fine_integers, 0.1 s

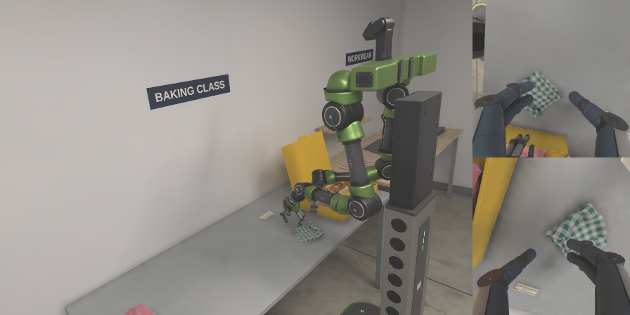R 421 -33 118, 11 11 -99, -65 76 1, 47, tips 0 -32 146, 12 32 146, -12 31 146. L 398 177 137, 10 -14 -98, 94 35 4, 54, tips 0 36 145, 12 -36 147, -12 -35 146. Base. Camera -569 1332 1040, 73 -61 -32, -66 -74 -10
42142,-3261,11837,-10313,28182,945,4686,0,-3249,14559,1151,3171,14647,-1151,3124,14633,39805,17702,13695,17031,24428,-963,5445,0,3616,14545,1152,-3551,14653,-1152,-3528,14642,0,0,0

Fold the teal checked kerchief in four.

42018,-947,9879,-9839,28454,1021,4756,0,-3290,14566,1151,3201,14617,-1152,3167,14640,39927,18549,13731,17969,23694,-838,5510,0,3619,14539,1151,-3596,14636,-1151,-3576,14625,9,-17,0
